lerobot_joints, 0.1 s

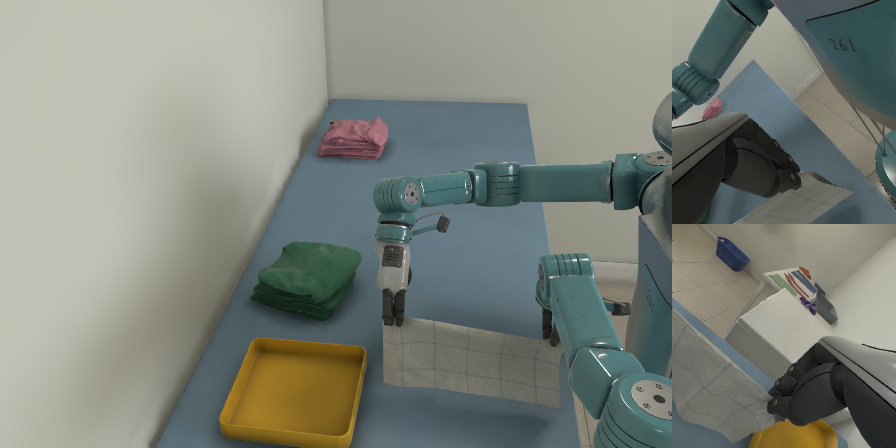R joints 89 23 -64 72 96 -72 -34, 592 -52 188, 1 8 -100, 22 97 8, 0, tips 15 37 124, 21 47 125, 5 47 125. L joints 107 33 -90 127 102 -53 -8, 325 1 188, -1 0 -100, 18 98 0, 0, tips 15 -38 125, 21 -49 125, 4 -49 126. Torso joints 250. Base. Camera 659 904 966, 3 -86 -52, -100 -1 -4
{"right_j1.pos": 88.5, "right_j2.pos": 23.5, "right_j3.pos": -63.8, "right_j4.pos": 71.8, "right_j5.pos": 95.7, "right_j6.pos": -71.9, "right_j7.pos": -34.4, "right_grip.pos": 0, "right_thumb_x.pos": 14.5, "right_thumb_y.pos": 37.2, "right_thumb_z.pos": 124.4, "right_index_x.pos": 21.3, "right_index_y.pos": 47.2, "right_index_z.pos": 124.6, "right_middle_x.pos": 4.8, "right_middle_y.pos": 46.5, "right_middle_z.pos": 124.9, "left_j1.pos": 106.8, "left_j2.pos": 32.9, "left_j3.pos": -89.5, "left_j4.pos": 126.8, "left_j5.pos": 101.9, "left_j6.pos": -53.2, "left_j7.pos": -7.7, "left_grip.pos": 0, "left_thumb_x.pos": 15.0, "left_thumb_y.pos": -38.0, "left_thumb_z.pos": 125.4, "left_index_x.pos": 21.1, "left_index_y.pos": -49.4, "left_index_z.pos": 125.4, "left_middle_x.pos": 4.1, "left_middle_y.pos": -49.1, "left_middle_z.pos": 126.1, "t1.pos": 250.1, "forward.pos": 0.0, "left.pos": 0.0, "turn_left.pos": 0.0}

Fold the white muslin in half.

{"right_j1.pos": 88.5, "right_j2.pos": 23.4, "right_j3.pos": -63.8, "right_j4.pos": 71.7, "right_j5.pos": 95.8, "right_j6.pos": -71.9, "right_j7.pos": -34.5, "right_grip.pos": 0, "right_thumb_x.pos": 19.9, "right_thumb_y.pos": 71.4, "right_thumb_z.pos": 107.0, "right_index_x.pos": 18.2, "right_index_y.pos": 26.0, "right_index_z.pos": 113.2, "right_middle_x.pos": 5.0, "right_middle_y.pos": 35.4, "right_middle_z.pos": 118.5, "left_j1.pos": 106.8, "left_j2.pos": 32.9, "left_j3.pos": -89.6, "left_j4.pos": 126.8, "left_j5.pos": 101.9, "left_j6.pos": -53.2, "left_j7.pos": -7.6, "left_grip.pos": 0, "left_thumb_x.pos": 19.8, "left_thumb_y.pos": -76.3, "left_thumb_z.pos": 105.1, "left_index_x.pos": 18.1, "left_index_y.pos": -24.6, "left_index_z.pos": 112.4, "left_middle_x.pos": 5.0, "left_middle_y.pos": -35.7, "left_middle_z.pos": 117.7, "t1.pos": 250.1, "forward.pos": 0.1, "left.pos": -0.1, "turn_left.pos": 0.0}
